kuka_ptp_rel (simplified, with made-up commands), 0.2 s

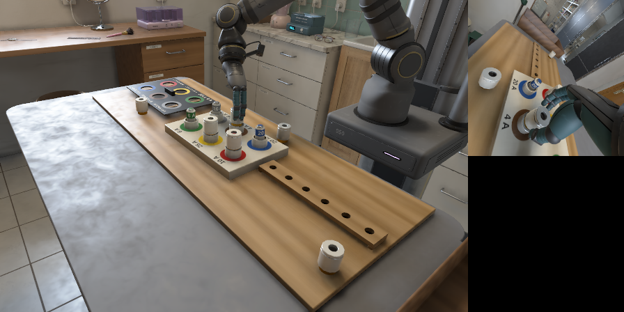R joints 27 29 -11 93 46 69 -115, 463 -160 90, 0 -1 -100, 54 84 0, 45, tips 13 10 104, 20 68 105, 5 69 106. Torso joints 498. Base. Camera 938 408 408, -55 -66 -52, -78 62 4

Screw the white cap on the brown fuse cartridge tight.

PTP_REL {A1 0.01, A2 6.58, A3 2.41, A4 -10.88, A5 -7.35, A6 11.03, A7 -9.50}
GRIP(38.7)
SET_thumb({thumb_x 0.4, thumb_y 4.8, thumb_z 0.0})
SET_index({index_x 0.1, index_y -5.6, index_z 0.0})
SET_middle({middle_x 0.0, middle_y -5.4, middle_z 0.0})
